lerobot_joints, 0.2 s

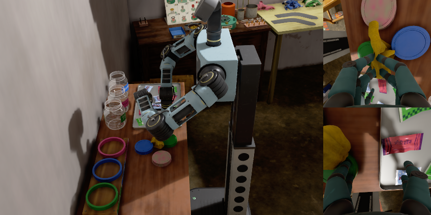R joints 49 33 -97 117 -135 85 -1, 280 -78 36, 0 -7 -100, 1 -100 7, 112, tips 19 -66 131, 19 66 131, -19 66 131, -19 -66 131. L joints 57 23 -86 99 -106 89 75, 333 32 93, -27 0 -96, 96 1 -27, 0, tips 17 5 131, 19 -11 131, -19 -3 128, -19 11 127. Torso joints 876. Base. Camera 204 1459 1272, 6 -81 -59, -100 -3 -6
{"right_j1.pos": 49.0, "right_j2.pos": 32.9, "right_j3.pos": -96.6, "right_j4.pos": 116.5, "right_j5.pos": -134.6, "right_j6.pos": 85.2, "right_j7.pos": -1.3, "right_grip.pos": 100, "right_thumb_x.pos": 18.6, "right_thumb_y.pos": -66.0, "right_thumb_z.pos": 130.9, "right_index_x.pos": 18.6, "right_index_y.pos": 65.8, "right_index_z.pos": 131.2, "right_middle_x.pos": -18.6, "right_middle_y.pos": 65.7, "right_middle_z.pos": 131.2, "right_ring_x.pos": -18.6, "right_ring_y.pos": -66.1, "right_ring_z.pos": 131.2, "left_j1.pos": 57.5, "left_j2.pos": 23.4, "left_j3.pos": -86.4, "left_j4.pos": 98.8, "left_j5.pos": -105.9, "left_j6.pos": 89.2, "left_j7.pos": 75.5, "left_grip.pos": 0, "left_thumb_x.pos": 17.0, "left_thumb_y.pos": 4.5, "left_thumb_z.pos": 130.9, "left_index_x.pos": 18.6, "left_index_y.pos": -10.6, "left_index_z.pos": 131.2, "left_middle_x.pos": -18.6, "left_middle_y.pos": -3.4, "left_middle_z.pos": 128.1, "left_ring_x.pos": -18.6, "left_ring_y.pos": 11.3, "left_ring_z.pos": 127.3, "t1.pos": 876.5, "forward.pos": 0.0, "left.pos": 0.0, "turn_left.pos": 0.0}

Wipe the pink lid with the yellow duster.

{"right_j1.pos": 50.1, "right_j2.pos": 32.0, "right_j3.pos": -95.8, "right_j4.pos": 117.8, "right_j5.pos": -133.2, "right_j6.pos": 88.4, "right_j7.pos": -0.3, "right_grip.pos": 100, "right_thumb_x.pos": 18.5, "right_thumb_y.pos": -64.7, "right_thumb_z.pos": 131.4, "right_index_x.pos": 18.6, "right_index_y.pos": 65.7, "right_index_z.pos": 131.2, "right_middle_x.pos": -18.6, "right_middle_y.pos": 65.7, "right_middle_z.pos": 131.2, "right_ring_x.pos": -18.6, "right_ring_y.pos": -62.2, "right_ring_z.pos": 132.8, "left_j1.pos": 61.9, "left_j2.pos": 25.3, "left_j3.pos": -85.5, "left_j4.pos": 107.0, "left_j5.pos": -110.6, "left_j6.pos": 90.8, "left_j7.pos": 81.2, "left_grip.pos": 0, "left_thumb_x.pos": 18.5, "left_thumb_y.pos": -21.4, "left_thumb_z.pos": 114.1, "left_index_x.pos": 18.6, "left_index_y.pos": 27.3, "left_index_z.pos": 104.1, "left_middle_x.pos": -18.6, "left_middle_y.pos": 24.4, "left_middle_z.pos": 107.6, "left_ring_x.pos": -18.6, "left_ring_y.pos": -13.9, "left_ring_z.pos": 111.6, "t1.pos": 876.3, "forward.pos": 0.0, "left.pos": 0.0, "turn_left.pos": 0.0}
